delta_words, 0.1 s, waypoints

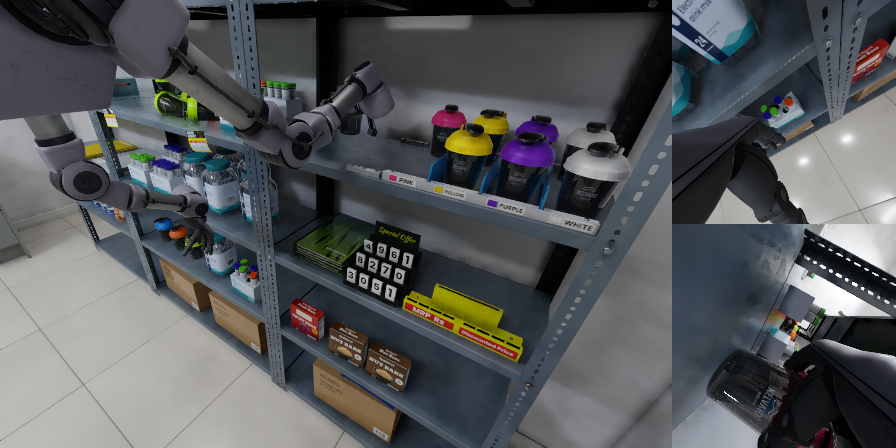R 54 169 1057, 22 17 96, -97 0 22, 78, tips 15 1 125, 24 91 126, 5 98 125, -15 95 122, -37 91 108. L -489 671 923, -29 87 -40, -35 -49 -80, 96, tips 15 12 123, 26 -105 124, 5 -106 125, -16 -106 122, -40 -102 103. Base. Camera 1529, 2 50 87, 100 -3 0

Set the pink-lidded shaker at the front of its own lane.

R right 31 up 17 near 59 tipnear 4 cw 11 tipright 1 close 14t501534499i499484501m500486500r500493500l500500500 L tipaway 0 B499500500
